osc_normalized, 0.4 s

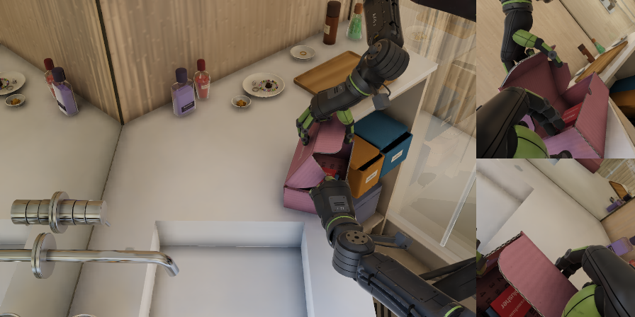R 420 -33 991, -4 -2 -100, 99 10 -4, 75, tips 16 -1 124, 24 90 125, 6 88 125, -10 40 59, -22 39 60. L 394 85 914, 17 -58 -79, -18 77 -61, 27, tips 15 -26 124, 23 -67 126, 6 -68 126, -10 -40 66, -21 -39 60. Base. Camera 456 831 1715, 13 -72 -68, -98 -18 0

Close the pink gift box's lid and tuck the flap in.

[0.044, 0.002, 0.136, -0.016, -0.059, -0.012, -0.07, 0.004, 0.068, 0.003, -0.006, -0.028, -0.001, 0.002, -0.023, 0.000, -0.003, 0.005, -0.041, 0.003, -0.001, -0.020, 0.031, -0.003, 0.038, -0.031, -0.028, 0.001, 0.57, 0.000, 0.000, 0.000, 0.000, 0.000, 0.000, 0.000, 0.000, 0.000, 0.000, 0.000, 0.000, 0.000, 0.000, 0.000, 0.000, 0.000, 0.000]
